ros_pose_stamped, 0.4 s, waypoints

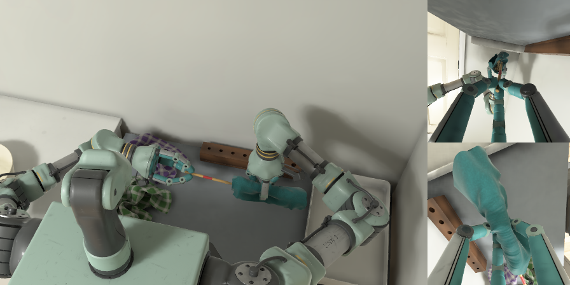R 491 -185 100, -1 0 -100, -65 76 1, 9, tips 0 -11 145, 15 10 146, -9 2 144. L 481 16 121, -1 -99 -15, 77 9 -63, 2, tips 0 8 147, 9 -5 148, -8 -4 147. Camera -302 -239 1205, 63 15 -76, 24 -97 0
right_pose: {position: {x: 0.4909, y: -0.1850, z: 0.1002}, orientation: {x: 0.345, y: -0.939, z: -0.003, w: 0.006}}
right_gripper: {position: 0.0095}
right_thumb: {thumb_x: 0.0000, thumb_y: -0.0110, thumb_z: 0.1452}
right_index: {index_x: 0.0147, index_y: 0.0099, index_z: 0.1463}
right_middle: {middle_x: -0.0092, middle_y: 0.0024, middle_z: 0.1444}
left_pose: {position: {x: 0.4807, y: 0.0163, z: 0.1210}, orientation: {x: 0.323, y: 0.687, z: -0.591, w: 0.274}}
left_gripper: {position: 0.0024}
left_thumb: {thumb_x: 0.0000, thumb_y: 0.0084, thumb_z: 0.1471}
left_index: {index_x: 0.0088, index_y: -0.0050, index_z: 0.1476}
left_middle: {middle_x: -0.0082, middle_y: -0.0039, middle_z: 0.1474}

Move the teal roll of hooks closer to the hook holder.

right_pose: {position: {x: 0.4909, y: -0.1849, z: 0.1004}, orientation: {x: 0.345, y: -0.939, z: -0.003, w: 0.006}}
right_gripper: {position: 0.0000}
right_thumb: {thumb_x: 0.0000, thumb_y: -0.0030, thumb_z: 0.1412}
right_index: {index_x: 0.0012, index_y: 0.0006, index_z: 0.1385}
right_middle: {middle_x: 0.0014, middle_y: -0.0008, middle_z: 0.1392}
left_pose: {position: {x: 0.4809, y: 0.0111, z: 0.1205}, orientation: {x: 0.323, y: 0.687, z: -0.590, w: 0.275}}
left_gripper: {position: 0.0000}
left_thumb: {thumb_x: 0.0000, thumb_y: 0.0006, thumb_z: 0.1435}
left_index: {index_x: -0.0015, index_y: 0.0014, index_z: 0.1420}
left_middle: {middle_x: 0.0021, middle_y: 0.0019, middle_z: 0.1417}
